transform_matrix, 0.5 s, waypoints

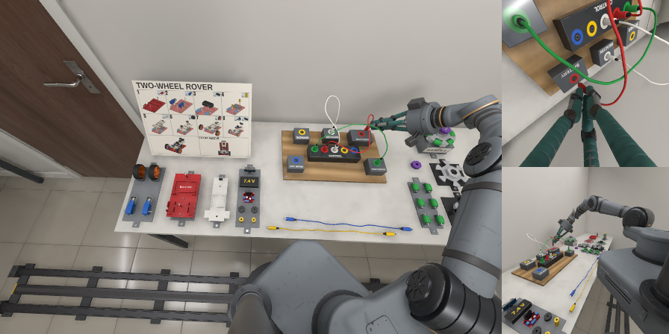R 690 276 120, -2 64 -77, -90 33 30, 9. Base. Camera -17 216 780, 31 34 -89, 74 -68 0
matrix: -0.445 -0.896 -0.017 0.690 -0.692 0.331 0.641 0.276 -0.568 0.297 -0.767 0.120; gripper: 0.009
base: 0.000 0.000 0.000

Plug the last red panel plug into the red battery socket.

matrix: -0.404 -0.914 0.037 0.685 -0.688 0.331 0.646 0.279 -0.602 0.236 -0.763 0.093; gripper: 0.000
